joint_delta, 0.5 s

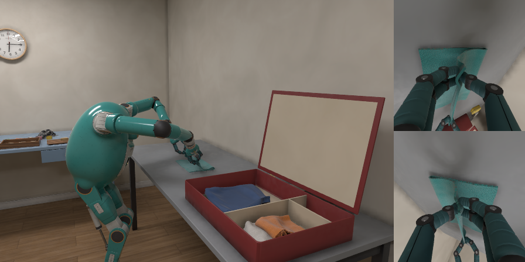R joints 98 48 -88 95 82 -37 -130, 557 16 70, 27 52 -81, -87 -24 -44, 0, tips 0 -5 142, 12 6 144, -12 6 144. L joints 97 83 -99 132 -136 55 113, 477 240 73, 52 -7 -85, 80 39 46, 0, tips 0 6 143, 12 -8 145, -12 -7 145. Torso joints 439. Base. Camera 464 -1794 608, 5 98 -18, 100 -5 0

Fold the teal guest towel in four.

R456527484578372524600500t500519489i500485492m500484492 L425470498546377552586500t500480489i500516493m500516492 B500500500
